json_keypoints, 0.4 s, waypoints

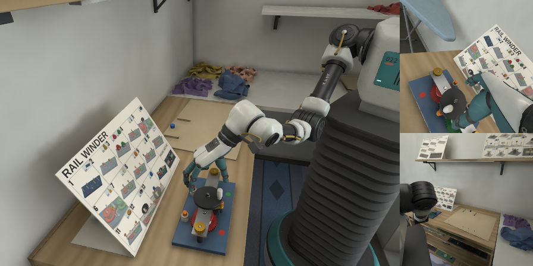R 642 -228 126, 1 0 -100, 90 -45 1, 93, tips 15 -8 124, 24 99 126, 6 102 125, -10 41 66, -21 39 60. Base. Camera 1021 155 642, -56 -62 -54, -74 67 0
{"arm": {"points": [640.3, -228.8, 245.9, 591.2, -203.0, 125.3, 692.7, -253.6, 126.5], "thumb": [15.4, -8.0, 124.2], "index": [23.6, 99.0, 125.6], "middle": [6.2, 101.8, 125.4], "ring": [-10.0, 40.6, 65.6], "little": [-21.2, 38.7, 59.8]}, "base": [0.0, 0.0, 0.000]}

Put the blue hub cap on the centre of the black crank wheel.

{"arm": {"points": [641.0, -229.1, 255.5, 599.8, -208.1, 135.3, 683.7, -249.8, 135.7], "thumb": [15.5, 8.1, 125.7], "index": [23.6, 90.6, 126.3], "middle": [6.2, 93.1, 125.3], "ring": [-10.0, 40.6, 63.6], "little": [-21.2, 39.7, 57.8]}}
